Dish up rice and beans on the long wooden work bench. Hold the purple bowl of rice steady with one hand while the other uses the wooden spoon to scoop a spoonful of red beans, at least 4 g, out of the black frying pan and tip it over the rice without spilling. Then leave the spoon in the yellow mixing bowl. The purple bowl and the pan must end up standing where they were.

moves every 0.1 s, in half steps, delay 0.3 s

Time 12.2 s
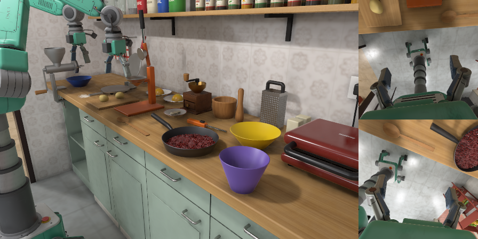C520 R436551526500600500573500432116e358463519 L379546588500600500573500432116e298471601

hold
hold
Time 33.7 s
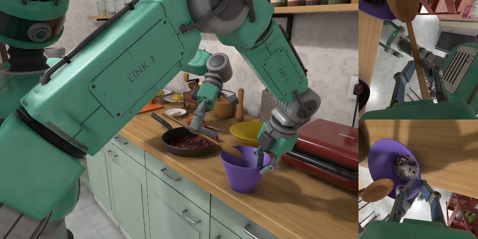C520 R551593415481594529550535420007e505492358 L508575442459567438495431428016e457527518

hold
hold
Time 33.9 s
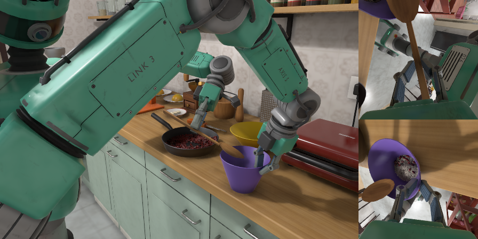C520 R551593415481594529550534420007e505492358 L508574442456562436500428431016e458529518

hold
hold
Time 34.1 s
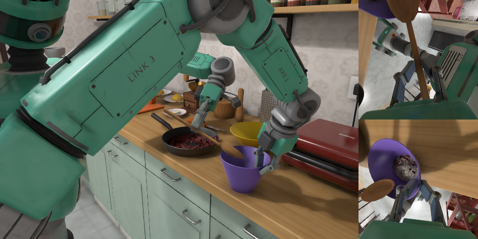C520 R551593415481594529550535420007e505492358 L509574442455561434502427432016e459529518

L498498496
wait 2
L498486505507504496500e504498495
L498472517512510493500
L493458529520514487500
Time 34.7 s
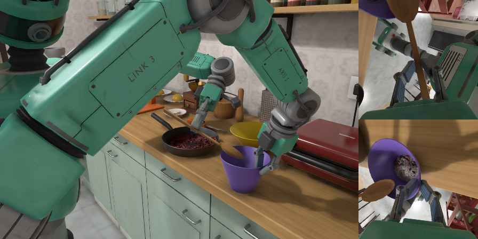C520 R551593415481594529550534420007e505492358 L508574442455561434502427432016e459529518

L484456538526518484500
L465468546532518483500
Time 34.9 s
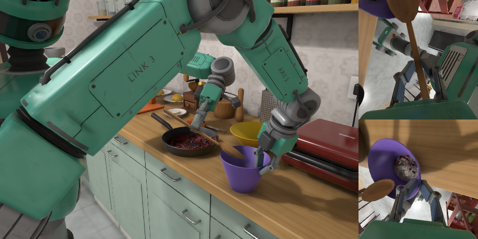C520 R551593415481594529550534420007e505492358 L508574442455561435502427431016e459529518

L446486551532518483500
L436496554532516483500e450470529
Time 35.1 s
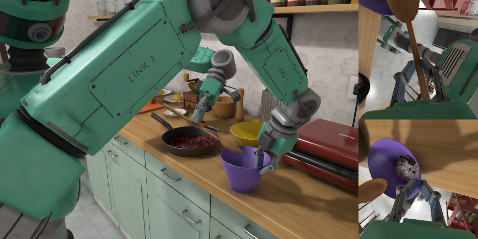C520 R551593415481594529550535420007e505492358 L508570446455568442494433426016e458525517

L433500553532516483500
L434502551531510486500
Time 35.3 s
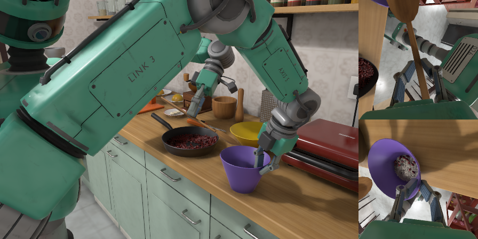C520 R551593415481594529550535420007e505492358 L505566450455576453486442420016e455519518

L436502550528502489500
L441506547523488497500
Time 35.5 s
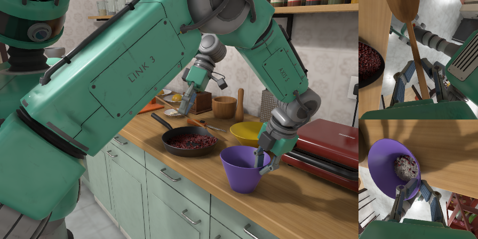C520 R551593415481594529550535420007e506492358 L498566456458584464478452415016e449516521

L446512544520476503500e451504528
L452514541519468506500e455510526
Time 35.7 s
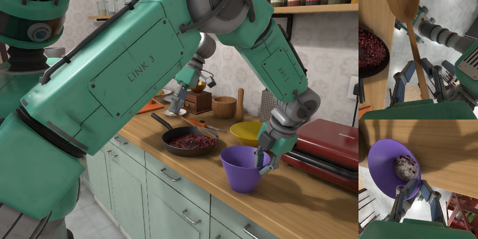C520 R551593415482594529550534420007e505492358 L492567462462589476472464411016e443513524

L455516540519466506500
L459516538519466506500
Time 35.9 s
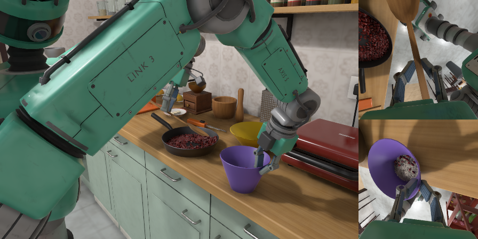C520 R551593415482594529550534420007e506492358 L485567467464592482474472408016e437511527

L462518538517466507500
L464518539517466507500
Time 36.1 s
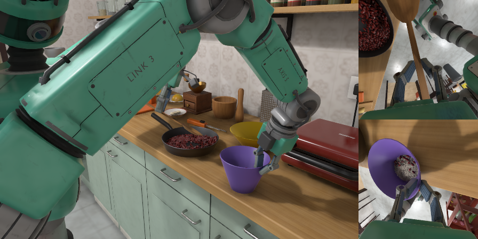C520 R551593415481594529550534420007e506492358 L480569472464592484485478404016e431512530

L466520538519466506500
L470528534518470504500e470520516
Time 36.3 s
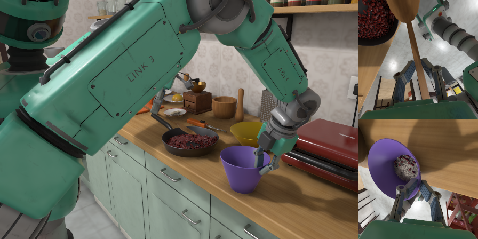C520 R551593415481594529550534420007e506492357 L477571475464592486495483402016e426512532

L477538528515474503500
L486556516510484502500
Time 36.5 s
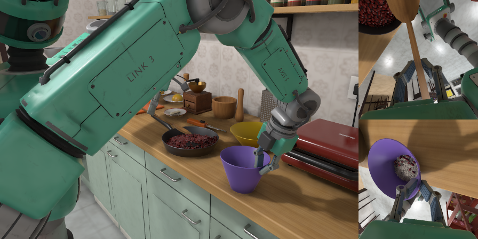C520 R551593415481594529550534420007e506492357 L472574480464592487511490401016e422513534

L497568506505494497500
L513566502504500486500
